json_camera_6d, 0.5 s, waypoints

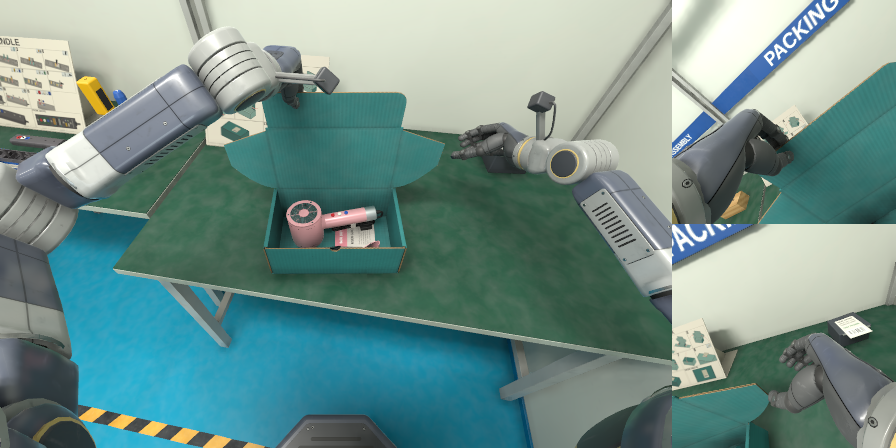R 279 -171 658, -71 5 70, 50 -67 56, 48, tips 15 16 125, 21 78 126, 4 78 125, -12 79 122, -27 81 109. L -76 -234 555, 6 21 98, -12 97 -20, 0, tips 16 -40 124, 21 -54 125, 5 -52 125, -13 -50 122, -28 -52 110. Base. Head 0 50. Camera 636, 0 -64 -77
{"right": {"position": [0.279, -0.171, 0.658], "rotation": [-0.494, -0.745, -0.449, 0.498, -0.666, 0.556], "gripper": 0.048, "thumb": [0.015, 0.016, 0.125], "index": [0.021, 0.078, 0.126], "middle": [0.004, 0.078, 0.125], "ring": [-0.012, 0.079, 0.122], "little": [-0.027, 0.081, 0.109]}, "left": {"position": [-0.076, -0.234, 0.555], "rotation": [0.991, 0.110, -0.081, -0.124, 0.972, -0.201], "gripper": 0.000, "thumb": [0.016, -0.040, 0.124], "index": [0.021, -0.054, 0.125], "middle": [0.005, -0.052, 0.125], "ring": [-0.013, -0.050, 0.122], "little": [-0.028, -0.052, 0.110]}, "base": [0.000, 0.000, 0.000], "head": [0.000, 0.879]}

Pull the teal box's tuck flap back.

{"right": {"position": [0.279, -0.171, 0.658], "rotation": [-0.494, -0.745, -0.448, 0.499, -0.665, 0.556], "gripper": 0.048, "thumb": [0.015, 0.015, 0.125], "index": [0.021, 0.078, 0.125], "middle": [0.004, 0.078, 0.126], "ring": [-0.012, 0.079, 0.122], "little": [-0.027, 0.081, 0.109]}, "left": {"position": [-0.077, -0.213, 0.551], "rotation": [0.992, 0.102, -0.080, -0.102, 0.995, 0.003], "gripper": 0.000, "thumb": [0.019, -0.069, 0.110], "index": [0.020, -0.038, 0.118], "middle": [0.005, -0.043, 0.121], "ring": [-0.012, -0.045, 0.120], "little": [-0.027, -0.049, 0.109]}, "base": [0.000, 0.000, 0.000], "head": [-0.003, 0.879]}
